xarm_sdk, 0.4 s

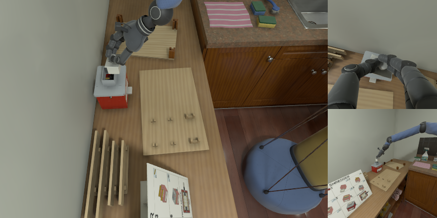R 1066 -426 283, 70 -14 -70, 0 -98 20, 3, tips 0 -15 176, 15 -2 173, -15 23 179. Base. Camera 983 170 843, -11 -50 -86, -98 18 2
arm.set_servo_cartesian([1066.2, -425.8, 283.3, 164.2, -43.1, 11.1])
arm.set_gripper_position(19)
arm.move_thumb(0.0, -15.3, 175.7)
arm.move_index(15.2, -1.9, 172.6)
arm.move_middle(-15.2, 23.2, 179.3)
base.move(0.0, 0.0, 0.0)

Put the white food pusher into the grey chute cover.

arm.set_servo_cartesian([1102.9, -436.3, 259.4, 162.0, -44.2, 18.7])
arm.set_gripper_position(0)
arm.move_thumb(0.0, -1.3, 169.7)
arm.move_index(15.2, -3.7, 171.6)
arm.move_middle(-15.2, 0.2, 169.3)
